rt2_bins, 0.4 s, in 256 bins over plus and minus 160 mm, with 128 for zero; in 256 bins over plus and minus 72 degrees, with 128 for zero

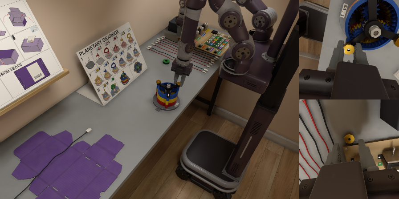R 579 -284 57, -1 0 -100, 1 -100 0, 39. L 285 292 114, 0 2 -100, 99 16 1, 24. Base. Camera -123 1292 948, 37 -64 -67, -83 -55 7

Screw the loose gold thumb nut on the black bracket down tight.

0 128 128 103 127 128 129 150 128 128 128 128 128 128 217 128 128 128
